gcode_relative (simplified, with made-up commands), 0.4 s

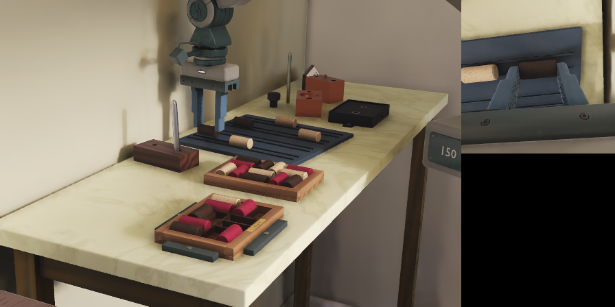R 442 -441 865, 0 0 -100, 32 -95 0, 43. Base. Camera 1238 738 1248, -56 -77 -30, -81 58 2

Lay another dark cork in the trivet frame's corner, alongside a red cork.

G91 G1 X18.0 Y43.1 Z28.4 A0.0 B0.0 C-12.9 S36.7
